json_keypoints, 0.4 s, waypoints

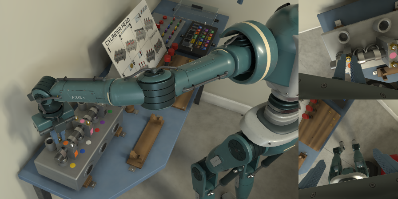R 342 -86 416, 0 0 -100, 0 -100 0, 110. L 189 757 168, 0 0 -100, 19 -98 0, 12. Base. Camera -415 815 942, 59 -37 -72, -47 -88 7
{"right": {"points": [341.7, -85.9, 535.6, 341.7, -20.5, 415.8, 341.7, -150.5, 415.3]}, "left": {"points": [189.5, 757.5, 288.3, 192.2, 741.5, 168.3, 186.2, 772.9, 168.2]}, "base": [0.0, 0.0, 0.000]}

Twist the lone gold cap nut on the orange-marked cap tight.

{"right": {"points": [341.6, -86.0, 535.6, 341.7, -20.6, 415.8, 341.7, -150.6, 415.4]}, "left": {"points": [189.3, 757.5, 288.2, 183.2, 749.3, 168.2, 195.1, 765.4, 168.2]}, "base": [0.0, -0.2, 0.000]}
